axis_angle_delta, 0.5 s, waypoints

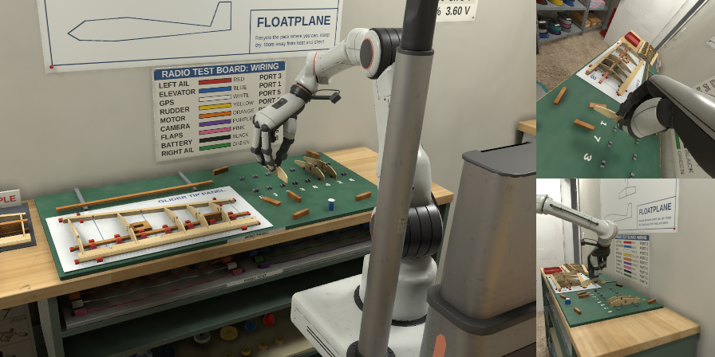R 586 12 100, 0 4 -100, 1 100 4, 0, tips 21 56 176, 33 76 178, 9 77 178, -14 59 84, -30 58 76. Camera -654 720 669, 80 -45 -40, -47 -88 4

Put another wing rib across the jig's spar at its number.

position: -7.0 12.2 -0.7; rotation: 0.93 0.11 -0.36 1.6; thumb: 0.1 0.5 -0.1; index: -0.1 -0.3 -0.1; middle: 0.0 -0.3 -0.1; ring: 0.0 0.0 0.0; little: 0.0 0.0 0.0
